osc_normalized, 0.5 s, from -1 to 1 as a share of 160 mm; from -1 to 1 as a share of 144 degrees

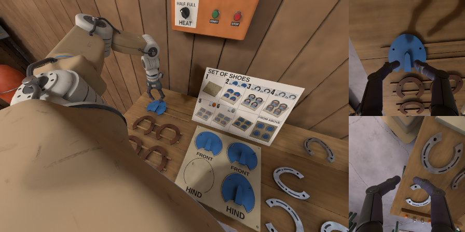R 310 -312 98, 0 0 -100, 73 68 0, 27, tips 0 -22 146, 0 21 146. L 347 555 72, 0 -1 -100, 39 -92 1, 30, tips 0 23 146, 0 -23 147. Base. Head 49 51. Camera 68 59 600, 41 48 -78, 76 -65 0

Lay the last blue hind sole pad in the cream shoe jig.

[0.000, 0.000, 0.000, 0.000, 0.000, 0.000, 0.58, 0.000, 0.000, 0.000, 0.000, 0.000, 0.000, -0.001, 0.042, -0.048, 0.000, 0.000, 0.000, 0.52, 0.000, 0.000, 0.000, 0.000, 0.000, 0.000, 0.000, 0.000, 0.000, 0.000, 0.000]
